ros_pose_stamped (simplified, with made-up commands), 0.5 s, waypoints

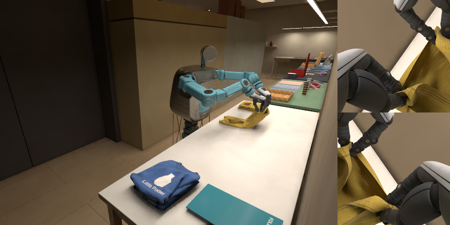R 597 -55 963, 16 7 -99, 90 40 17, 1, tips 15 33 124, 22 48 125, 3 50 126. L 597 69 963, 16 -7 -98, -90 39 -18, 0, tips 14 -39 124, 22 -49 125, 8 -49 125. Base. Camera 914 -1439 1413, -60 73 -34, 77 63 -1
right_pose: {position: {x: 0.5971, y: -0.0550, z: 0.9626}, orientation: {x: 0.545, y: 0.834, z: 0.071, w: 0.047}}
right_gripper: {position: 0.0008}
right_thumb: {thumb_x: 0.0148, thumb_y: 0.0333, thumb_z: 0.1245}
right_index: {index_x: 0.0218, index_y: 0.0482, index_z: 0.1250}
right_middle: {middle_x: 0.0032, middle_y: 0.0500, middle_z: 0.1264}
left_pose: {position: {x: 0.5966, y: 0.0690, z: 0.9630}, orientation: {x: -0.548, y: 0.832, z: -0.073, w: 0.049}}
left_gripper: {position: 0.0000}
left_thumb: {thumb_x: 0.0143, thumb_y: -0.0385, thumb_z: 0.1243}
left_index: {index_x: 0.0221, index_y: -0.0486, index_z: 0.1251}
left_middle: {middle_x: 0.0076, middle_y: -0.0491, middle_z: 0.1253}
base: {forward: 0.0000, left: 0.0000, turn_left: 0.000}

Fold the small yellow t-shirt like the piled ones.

right_pose: {position: {x: 0.5972, y: -0.0551, z: 0.9625}, orientation: {x: 0.545, y: 0.834, z: 0.076, w: 0.047}}
right_gripper: {position: 0.0000}
right_thumb: {thumb_x: 0.0192, thumb_y: 0.0675, thumb_z: 0.1090}
right_index: {index_x: 0.0176, index_y: 0.0262, index_z: 0.1129}
right_middle: {middle_x: 0.0049, middle_y: 0.0367, middle_z: 0.1190}
left_pose: {position: {x: 0.5970, y: 0.0691, z: 0.9630}, orientation: {x: -0.548, y: 0.832, z: -0.073, w: 0.049}}
left_thumb: {thumb_x: 0.0190, thumb_y: -0.0714, thumb_z: 0.1082}
left_index: {index_x: 0.0179, index_y: -0.0263, index_z: 0.1130}
left_middle: {middle_x: 0.0054, middle_y: -0.0384, middle_z: 0.1188}
base: {forward: -0.0573, left: -0.0027, turn_left: -0.002}
